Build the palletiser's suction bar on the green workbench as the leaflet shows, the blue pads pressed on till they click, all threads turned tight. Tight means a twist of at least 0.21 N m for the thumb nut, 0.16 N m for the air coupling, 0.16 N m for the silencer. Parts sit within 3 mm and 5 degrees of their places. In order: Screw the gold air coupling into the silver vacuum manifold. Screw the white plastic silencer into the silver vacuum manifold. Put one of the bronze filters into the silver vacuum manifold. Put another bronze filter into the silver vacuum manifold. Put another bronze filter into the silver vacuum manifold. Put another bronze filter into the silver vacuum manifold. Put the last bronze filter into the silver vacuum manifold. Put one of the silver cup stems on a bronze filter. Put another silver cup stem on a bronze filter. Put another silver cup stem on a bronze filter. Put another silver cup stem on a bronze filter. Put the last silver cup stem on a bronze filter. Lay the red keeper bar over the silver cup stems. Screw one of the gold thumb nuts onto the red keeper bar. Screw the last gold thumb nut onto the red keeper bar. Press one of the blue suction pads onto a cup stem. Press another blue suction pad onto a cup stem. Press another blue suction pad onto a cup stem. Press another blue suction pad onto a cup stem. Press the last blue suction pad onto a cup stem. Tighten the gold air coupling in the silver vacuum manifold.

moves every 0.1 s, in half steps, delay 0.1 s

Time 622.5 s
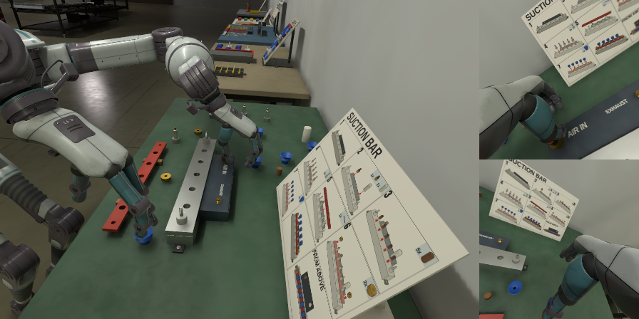C533 R450581334500600500592500462119t521486652i530630654m506630655e335553275 L500614423500600500400500505033t523465652i534412655m509412655e430556533

L483500538t499508501
L497502528t494508501e488494522
Lt490504500e494492509
Lt489498499
Lt490494499
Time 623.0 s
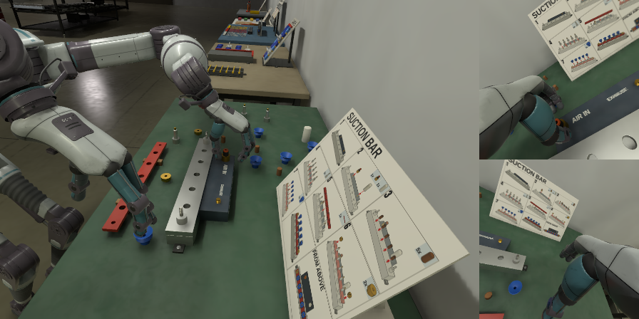C533 R449581334500600500592500462119t521486652i530630654m506630655e335553275 L497614429500600500400500505048t523480654i534412655m509412655e428556538

Lt493492499
Lt495490499
Lt498488499
Lt500487499
Lt501486498
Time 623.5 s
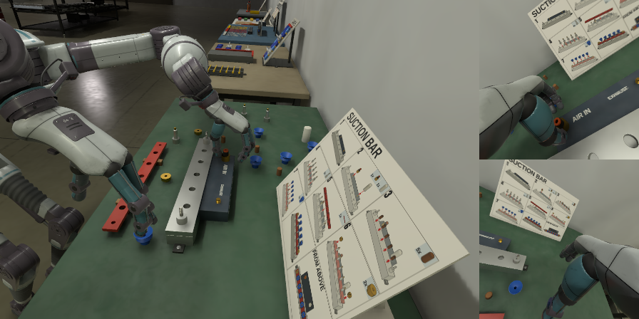C533 R450581334500600500592500462119t521486652i530630654m506630655e335553275 L497614429500600500400500505047t517479654i534412655m509412655e428555538

L509498506t502485498
L514498515t503484498
L523498520t504483498
L534498516t505482497
L542498501t507483497
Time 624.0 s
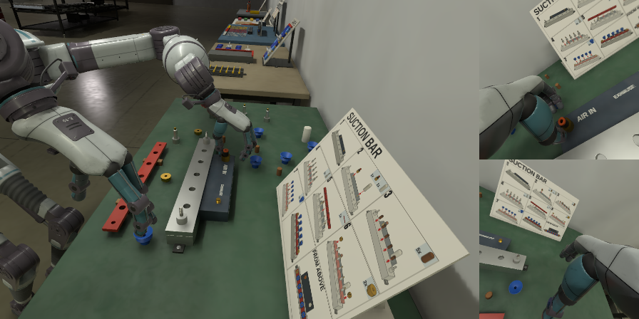C533 R450581335500600500592500462119t521486652i530630654m506630655e335553275 L500614433500600500400500505039t516471653i534412655m509412655e427556540

L542498479t508489498
L531500461t505497499
L503500446t504502501e520492455
L478500453t500509502
L456498486t498511502
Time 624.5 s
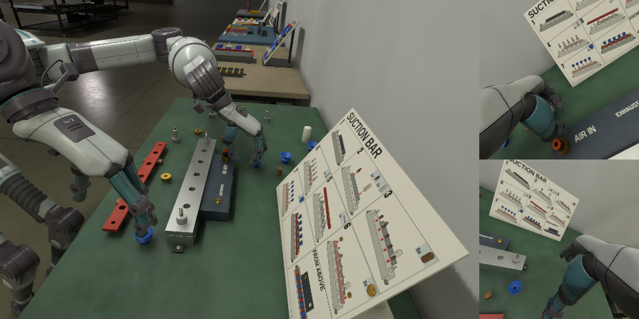C533 R450581334500600500592500462119t521486652i530630654m506630655e335552275 L504614423500600500400500505030t524463652i534412655m509412655e431555531

L454500518
L471500536t498505501
L493502539t496505501
L508504538t491504501e488500524
L520504534t488498500e491498517
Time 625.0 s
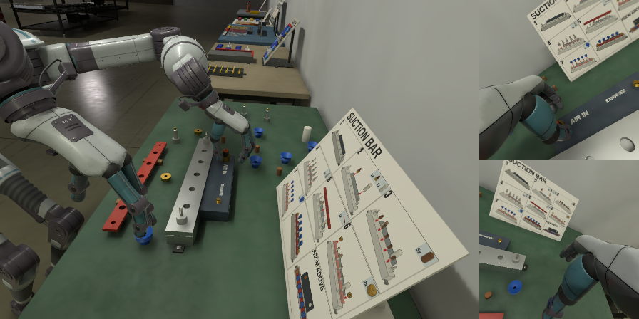C533 R449581334500600500592500462119t521486652i530630654m506630655e335552275 L497614429500600500400500505048t528480654i534412655m509412655e428556538

L532502524t489492499e497500506
L543500510t493487498e503498492
L546500484t499486498
L533500461t502490498
L503500446t504494499
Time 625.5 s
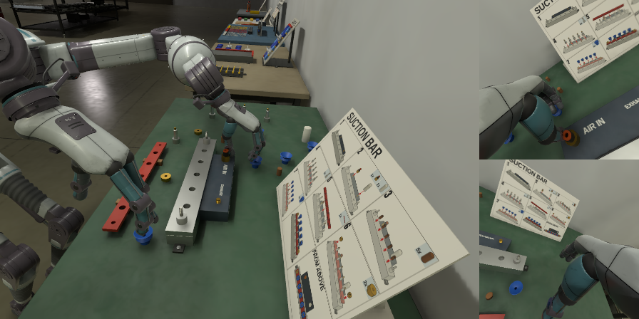C533 R450581335500600500592500462119t521486652i530630654m506630655e335552275 L506614429500600500400500505036t513468652i534412655m509412655e430556535

L474500451t507499500
L452500482t506503501e500496498
L453498516t503505501e487496528
L471498536t501506501e484500536
L491502541t497508502e484500532
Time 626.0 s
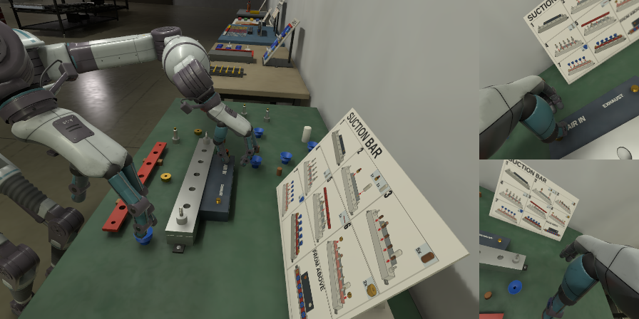C533 R449581334500600500592500462119t521486652i530630654m506630655e335553275 L498614425501600500400501505035t528467652i534412655m509412655e429556535

L505502539t492508501
L516500535t488502500
L525502529t488494499
L530498526t491489499
L522496524t497488499
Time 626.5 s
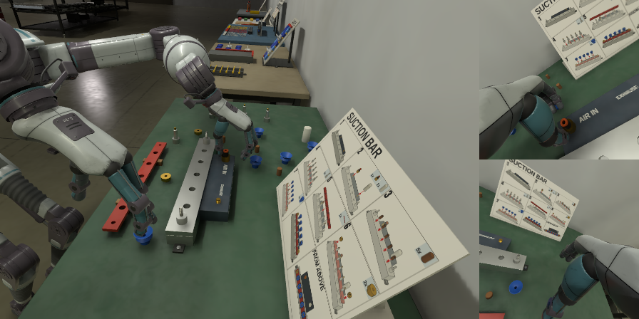C533 R450581335500600500592500462119t521486652i530630654m506630655e335552275 L501614434500600500400500505044t517476654i534412655m509412655e427556541

L500492520t501494499
L470484509t504499500
L451486489t505501500e495490507
L453502465e507488485
L475514457
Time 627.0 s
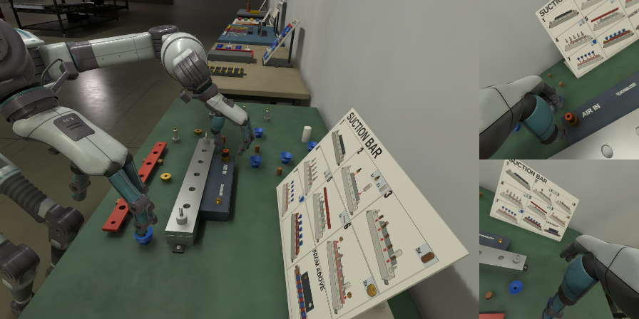C533 R449581335500600500592500462119t521486652i530630654m506630655e335552275 L494612433501600499400501505040t521472653i534412655m509412655e426555542

L511516470
L534512492
L530504511
L524500523
L526502523t500490499
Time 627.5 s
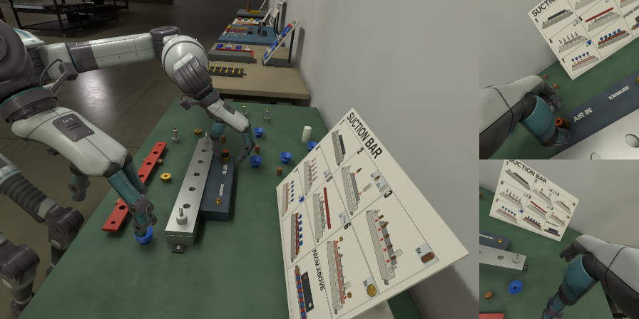C533 R449581334500600500592500462119t521486652i530630654m506630655e335552275 L498614431500600500400500505050t521482654i534412655m509412655e428556539

L529500521t500487499
L522496524t502485499
L500492522t503488499e489490518
L470486509t501498500
L456482498t500504501
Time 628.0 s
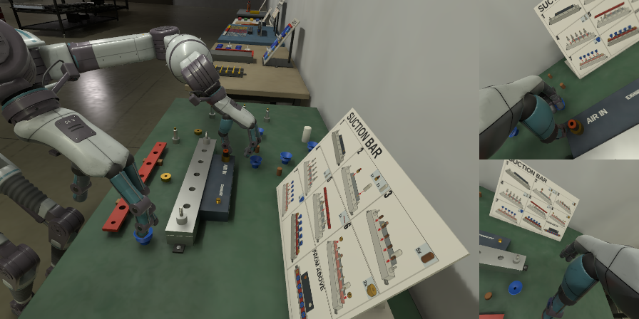C533 R450581334500600500592500462119t521486652i530630654m506630655e335552275 L499612436500600500400500505034t521467653i534412655m509412655e425555543

L470490495
Lt500504500
hold
hold
hold
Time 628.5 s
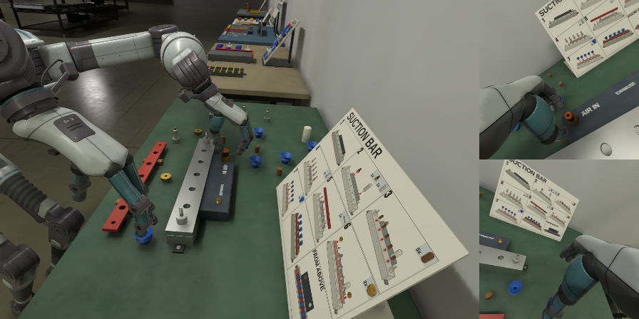C533 R450581334500600500592500462119t521486652i530630654m506630655e335552275 L496611435500600500400500505040t521472653i534412655m509412655e425555544

L495504491500496500500t500499500i500501500m500502500
L491508482500494500500t500496500i500505500m500505500
L490512478500494500500t500495500m500506500
L491510480500494500500i500505500m500506500
L493508483500494500500t500496500i500505500m500506500
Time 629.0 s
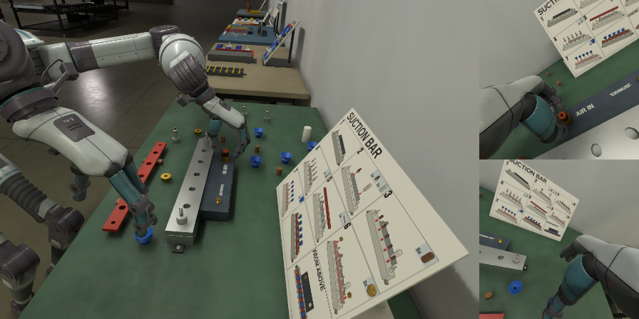C533 R450581334500600500592500462119t521486652i530630654m506630655e335552275 L494613431500600500400500500030t521468653i534417655m509417655e427556540

L494506487t500497500i500505500m500506500
L497504493500498500500t500501500i500505500m500506500
L498502498i500505500m500506500
Li500505500m500506500
L500500498i500505500m500506499
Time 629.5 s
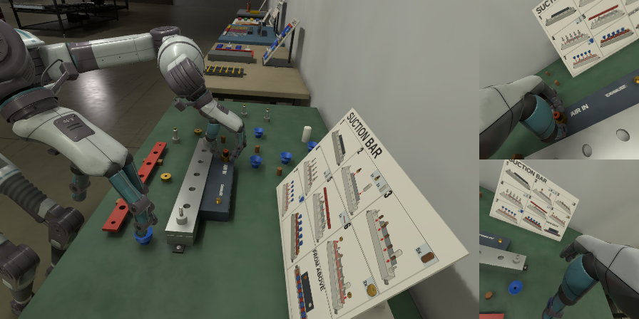C533 R450581334500600500592500462119t521486652i530630654m506630655e335552275 L493614429500600500400500498023t521468653i534424655m509426655e428556538

Lt501497500i499501500m500502499
Lt501489498i499504498m499504497
Lt502481496i498508497m499508496
Lt502480494i499509496m499510495
L498498500500502500500t502486496i499507497m500508496
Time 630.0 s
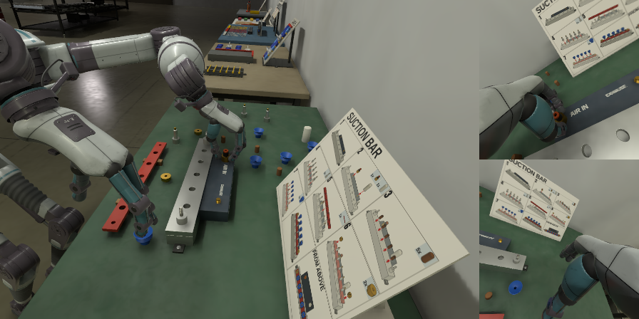C533 R450581334500600500592500462119t521486652i530630654m506630655e335552275 L493614429500600500400500499017t521464653i534426654m509427654e428556538

L498498500500524500500t501485496i499509497m500509496e491500517
L500498500500548500500
L500498500500560500500m499509497
L498498500500562500500t500483495i498510497m499510496e479506537
L498500498500562500500t499480495i498511497m499510496
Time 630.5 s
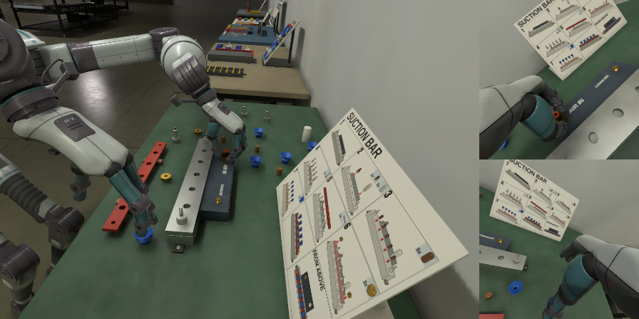C533 R450581334500600500592500462119t521486652i530630654m506630655e335552275 L493614429500600501407500537016t524464653i534425654m508429654e424557545

L498500498498562500500t498478493i497513496m500511495
L498500500498562502500t497478493m500510495
L498500498498560502500t495478493
L496498497498546502500t496479493i498515495m499508496e500508502
L492498497500532502500
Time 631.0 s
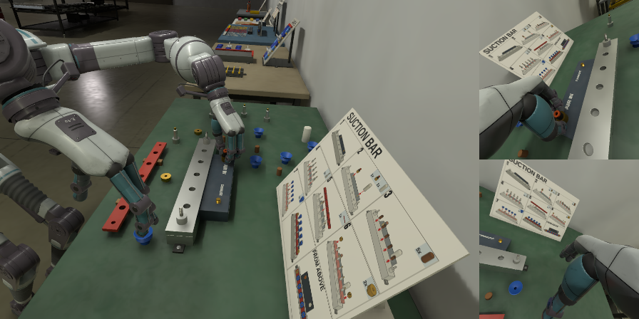C533 R450581334500600500592500462119t521486652i530630654m506630655e335552275 L494614430501600500438501578014t521463653i533424655m509433653e422561549

L492498497500524502500t500479493i498516494m500504498
L494498497500522502500
L494498497500522500500
L493498495502522500500
L493498495502520502500
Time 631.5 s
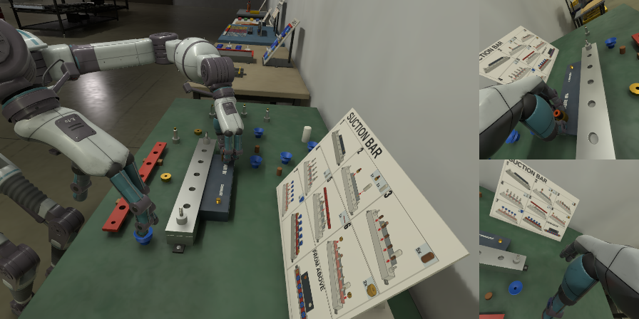C533 R450581334500600500592500462119t521486652i530630654m506630655e335552275 L494614430501600500454501589013t523462652i534423655m508434652e423563549

L493498495500520502500
L490498496500522502500
L490498496502522502500e506502491
L490498496502522502500t502480494i497519494m500504499e508500487
L490498496502526500500e508504487
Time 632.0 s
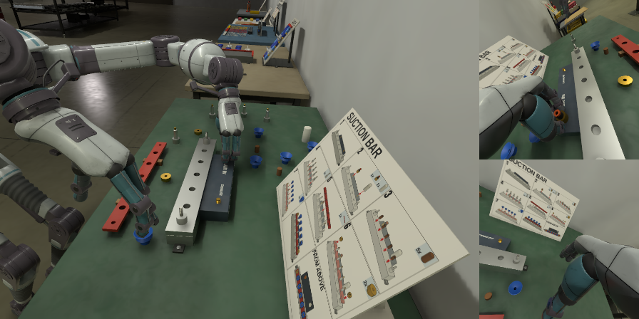C533 R450581334500600500592500462119t521486652i530630654m506630655e335553275 L494614429500600499471501596011t518461652i534423655m509435652e424565547

L489498496502538500500e514512478
L489498496502550502500t506480494i496521493e520516467
L488498498502546502500i496520493e518510469
L488498498502532502500t506479494i496522492m500501500
L488500500504524503500
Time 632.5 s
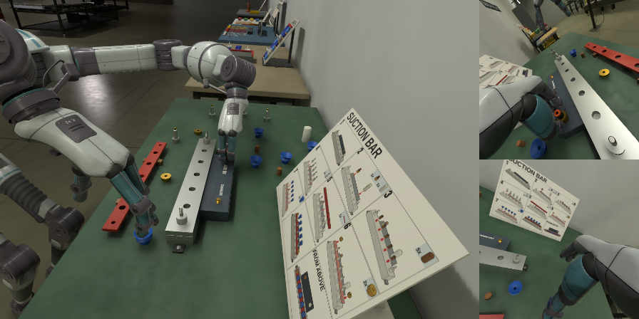C533 R450581334500600500592500462119t521486652i530630654m506630655e335552275 L495614429501600498505502600009t518460652i533423656m508438652e428567541

L488500500504522503500t505478493i497523492m500498501
L486500500504524503500t505478493i498519494m500504497
L498498502500492500500
hold
L493496505
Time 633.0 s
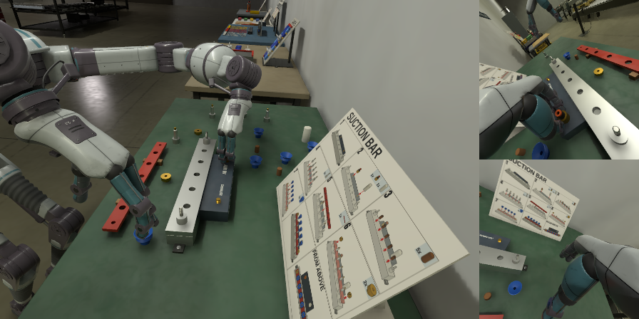C533 R450581334500600500592500462119t521486652i530630654m506630655e335552275 L495614429501600498508502600005t516458652i535423656m508441650e428569539

hold
hold
L486498502504508503500
L479500502506516503500
L479500502506518503500
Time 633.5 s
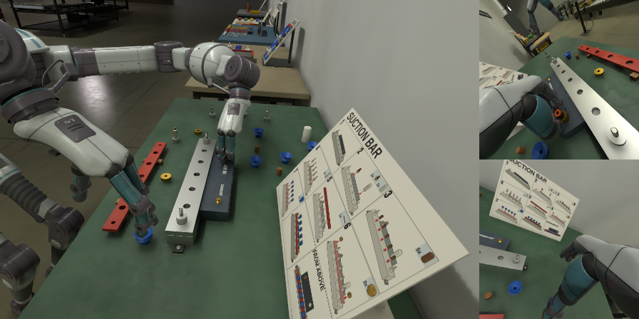C533 R450581334500600500592500462119t521486652i530630654m506630655e335552275 L495614429501600499513501599005t516458652i534423656m508442649e429569538

L479500502504516503500e503494492
hold
hold
hold
L487498502t506484495i498514495
L494496501502502500500t502495499i499505499
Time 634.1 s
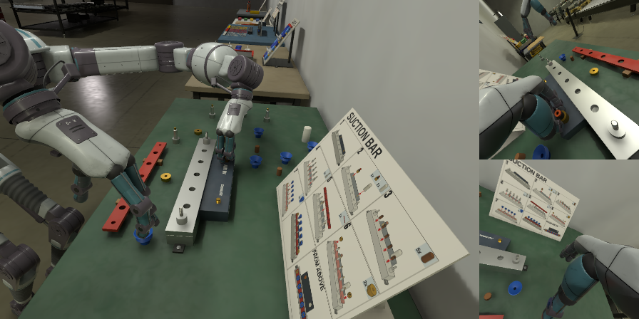C533 R450582334500600500592500462119t521486652i530630654m506630655e335552275 L495614429501600499519501598005t516458652i534423656m508442649e430568536

L493494503t500501500i500499500
Lm500499500
L493494503t500501500
Li500500499m500498500
L494496501t500503500i500498500m500495501
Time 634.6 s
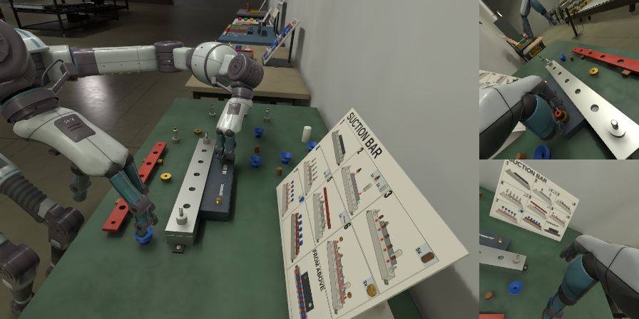C533 R450581334500600500592500462119t521486652i530630654m506630655e335552275 L495613429501600500520500598009t516460652i534420657m508442649e430568536

Lt502507500i499496499m501485503
Lt504511501i499494499m501475505
Lt504510501i499494499m501474505
Lt503505501i500497499m500470504
Lt502501500m500490502
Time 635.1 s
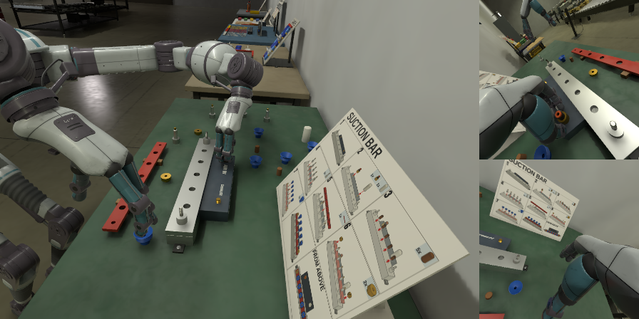C533 R450581334500600500592500462119t521486652i530630654m506630655e335552275 L494613429501600500520500598036t520471653i533413655m509417653e430568536

R500500498 L500498500500498500500t501499500m500500501
R498500486 L500486500500492500500t501502500i500497500m500504501
R499500469 L502470502500484500500i500496500m500501500
R497500447 L509450508500474500500t500503500
R496500430 L519436518500468500500e489464518
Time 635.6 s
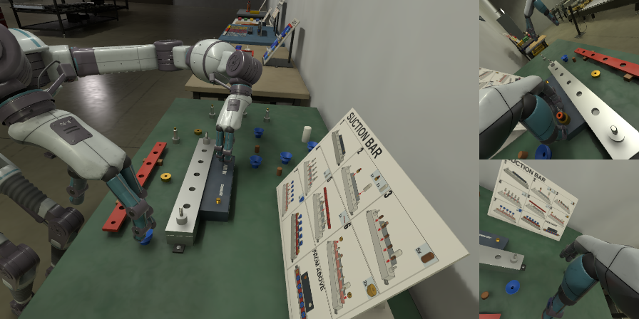C533 R450581330500600500592500462119t521486652i530630654m506630655e332554274 L494609429501600500512500599042t521473653i534410655m509411655e429565538

R494500416 L544438536500464500500t500501500e489464516
R495500414 L568448553500464500500e492472511
R497500422 L582468565500464500500e492484511
R500502439 L590480568500464500500e495486505
R501500458 L590488568500464500500
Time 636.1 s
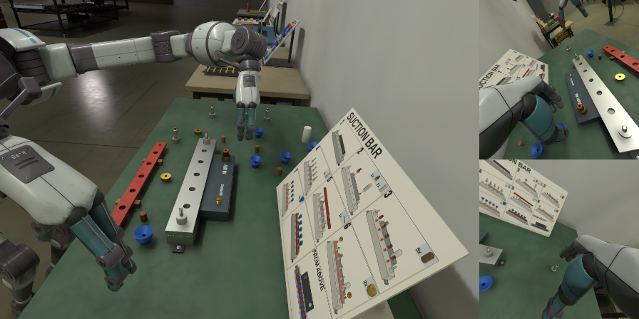C533 R448581309500600500592500462119t521486652i530630654m506630655e322556270 L510596441500600500479500598044t521474653i534410655m509410654e427559541

R499500473 L590492568500462498500
R498500487 L590500568500462498500
L590502568500464498500e506490487
L590508568500464498500
L590510568500464498500
